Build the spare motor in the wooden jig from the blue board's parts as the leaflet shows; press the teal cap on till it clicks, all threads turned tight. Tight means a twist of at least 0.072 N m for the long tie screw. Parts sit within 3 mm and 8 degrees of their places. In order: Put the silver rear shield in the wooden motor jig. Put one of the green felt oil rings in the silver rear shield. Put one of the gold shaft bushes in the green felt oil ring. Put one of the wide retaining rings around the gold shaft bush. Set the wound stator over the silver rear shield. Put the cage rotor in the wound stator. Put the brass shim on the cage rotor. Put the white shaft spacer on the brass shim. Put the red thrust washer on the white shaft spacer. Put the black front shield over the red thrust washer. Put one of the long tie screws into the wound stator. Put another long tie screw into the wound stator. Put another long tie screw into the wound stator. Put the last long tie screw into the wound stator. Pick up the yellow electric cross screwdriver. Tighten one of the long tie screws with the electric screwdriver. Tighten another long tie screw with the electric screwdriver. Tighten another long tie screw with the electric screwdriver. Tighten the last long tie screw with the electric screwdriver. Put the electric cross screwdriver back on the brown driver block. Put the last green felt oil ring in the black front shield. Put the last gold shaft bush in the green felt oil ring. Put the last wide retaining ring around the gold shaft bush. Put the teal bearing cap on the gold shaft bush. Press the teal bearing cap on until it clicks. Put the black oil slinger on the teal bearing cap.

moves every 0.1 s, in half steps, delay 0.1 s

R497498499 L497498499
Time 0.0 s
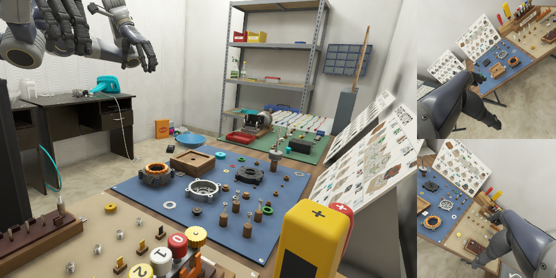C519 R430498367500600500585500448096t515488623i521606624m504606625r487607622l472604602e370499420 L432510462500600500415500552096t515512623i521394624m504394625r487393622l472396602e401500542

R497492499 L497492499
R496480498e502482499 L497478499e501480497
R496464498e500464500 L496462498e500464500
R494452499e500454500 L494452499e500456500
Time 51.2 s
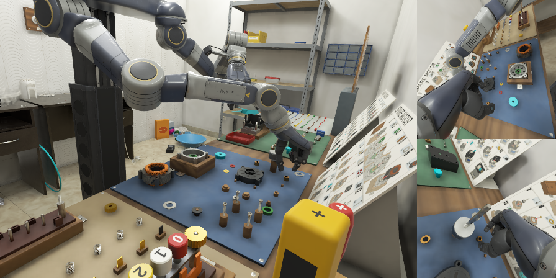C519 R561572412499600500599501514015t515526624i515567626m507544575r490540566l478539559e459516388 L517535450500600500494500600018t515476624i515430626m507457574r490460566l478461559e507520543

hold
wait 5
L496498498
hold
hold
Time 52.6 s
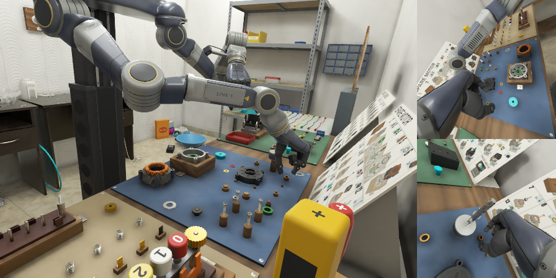C519 R560575412499600500599501514015t515526624i515567626m507544575r490540566l478539559e459517389 L516535450499600500494500600018t515476624i515430626m507457574r490460566l478461559e508520543

R496514501
hold
hold
hold
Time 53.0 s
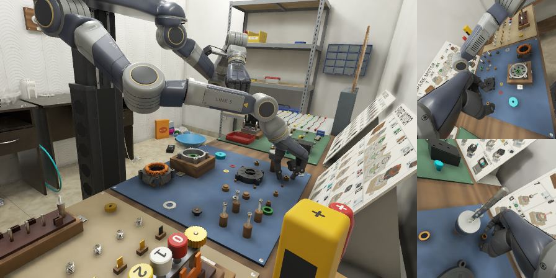C519 R560579412499600500599501514015t515526624i515567626m507544575r490540566l478539559e459518390 L516535450499600500494500600018t515476624i515430626m507457574r490460566l478461559e508520543

hold
R497498499t500505500i500495500
Rt500506500i500494500
Ri500494500
Rt500505500i501493500
Rt500504500i501494500
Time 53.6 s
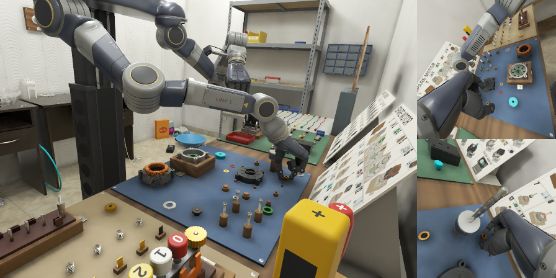C519 R560579412499600500599501514007t515531624i515562626m507544575r490540566l478539559e459518390 L516535450499600500494500600018t515476624i515430626m507457574r490460566l478461559e508520543

Rt500502500i501495500
Rt501504499i501494498m500500499
Rt501508497i501492496m500500497r500500497l501500497
R497498499i501493497
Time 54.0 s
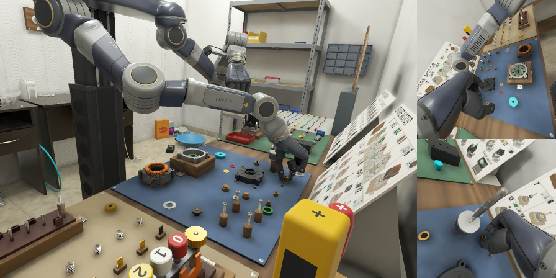C519 R560579412500600500599500514004t515532625i516558626m507544574r490540566l478539559e459518390 L516535450499600500494500600018t515476624i515430626m507457574r490460566l478461559e508520543

R497492499t500510498i501491498m500500497r500500497
R497482499t500509498m500500497r500500497l500500498
R497468499m500500497l500500498
R493458497m500500497r500500497l500501498
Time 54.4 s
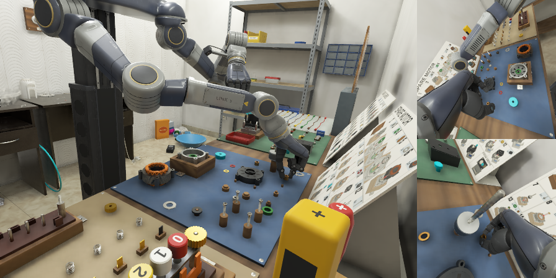C519 R560577412499600500599501514003t515533625i516558626m507544570r490540562l479539556e459518389 L516535450499600500494500600018t515476624i515430626m507457574r490460566l478461559e508520543

R472454488500498500500e479498463
R447456476500496500500m500500497r500501498l500501498e461508444
R425458469500496500500e442520438
R412460468500494500500e433526442
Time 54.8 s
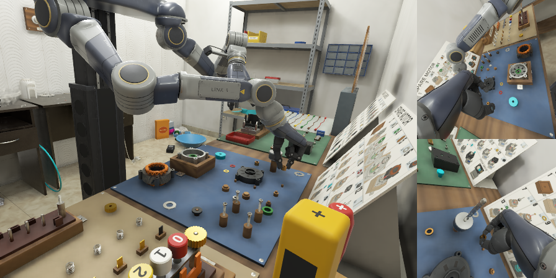C519 R555568409500600500599500516003t515533625i516558626m507544567r491540559l479540554e454518381 L517535450499600500494500600018t515476624i515430626m507457574r490460566l478461559e508520543

R405464471501494502500m500500498r499501499l500501499e427526448
R402466478501494502500e426524456
R399466485501494502500
R398466490501494502500
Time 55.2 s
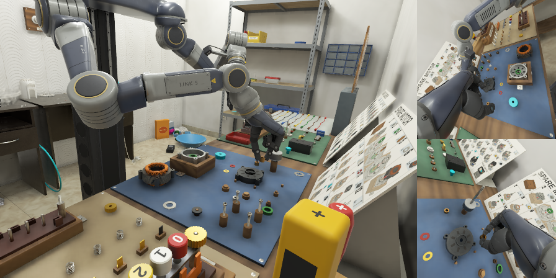C519 R536560403501600500598499519003t515533625i516558626m507544565r490542558l478541552e438524370 L516534449499600500494500600018t515476624i515430626m507457574r490460566l478461559e508520543

R398470500499494503500 L497500499
R399472509499494503500
R400478521499494503500e439520493
R402484534501494502500e442520501
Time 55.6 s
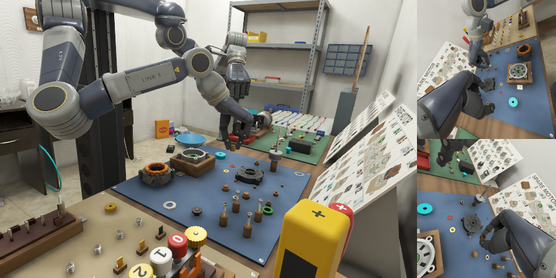C519 R514553403501600500597499523003t515533625i516558626m507544564r490542558l478541552e422530366 L516535449499600500494500600018t515476624i515430626m507457574r490460566l478461559e507520543

R408496549501494502500e450526513
R418508561499494503500
R436528566499494503500
R453546562501494502500
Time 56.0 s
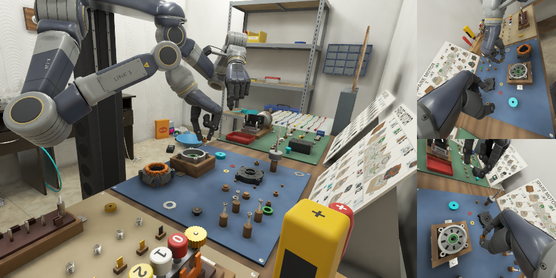C519 R495552412501600500596500527003t515533625i516558626m507544564r490542558l478541552e411536369 L516535449499600500494500600018t515476624i515430626m507457574r490460566l478461559e508520543

R470556545501494502500
R485554527
R492542513500498500500
R496526505
